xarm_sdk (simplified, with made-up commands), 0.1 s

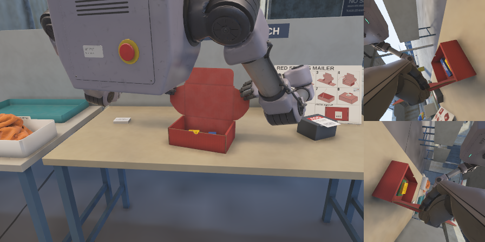R 554 -178 202, 50 73 -47, -82 57 3, 0, tips 15 39 123, 21 52 124, 5 56 125, -12 61 121, -29 52 109. L 555 171 201, 49 -74 -47, 82 57 -3, 0, tips 14 -40 123, 21 -53 125, 5 -57 125, -12 -57 121, -29 -52 109. Base. Camera -523 -352 520, 85 38 -37, 39 -92 -4
right.set_servo_cartesian([553.9, -177.7, 202.0, 176.7, 62.0, -128.0])
right.set_gripper_position(2)
right.move_thumb(14.8, 38.9, 123.1)
right.move_index(20.9, 52.0, 124.3)
right.move_middle(5.0, 56.1, 124.7)
right.move_ring(-12.0, 60.8, 121.2)
right.move_little(-29.1, 52.0, 109.3)
left.set_servo_cartesian([555.2, 171.2, 201.2, -176.4, 62.1, 127.8])
left.set_gripper_position(2)
left.move_thumb(14.5, -39.5, 123.3)
left.move_index(20.9, -52.8, 124.6)
left.move_middle(5.0, -56.7, 125.5)
left.move_ring(-11.7, -57.4, 121.1)
left.move_little(-29.0, -51.7, 109.4)
base.move(0.0, 0.0, 0.0)

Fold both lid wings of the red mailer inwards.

right.set_servo_cartesian([537.2, -171.5, 200.0, 176.7, 62.0, -129.5])
right.set_gripper_position(0)
right.move_thumb(17.2, 56.1, 116.4)
right.move_index(20.0, 41.3, 119.7)
right.move_middle(5.0, 50.1, 121.7)
right.move_ring(-12.0, 58.8, 121.2)
right.move_little(-29.2, 51.7, 109.3)
left.set_servo_cartesian([537.6, 164.8, 199.2, -176.4, 62.1, 129.3])
left.set_gripper_position(0)
left.move_thumb(17.0, -57.5, 116.3)
left.move_index(20.0, -41.9, 119.9)
left.move_middle(5.0, -48.8, 121.7)
left.move_ring(-11.8, -55.8, 120.7)
left.move_little(-28.7, -51.7, 109.4)
base.move(0.0, -0.1, 0.0)
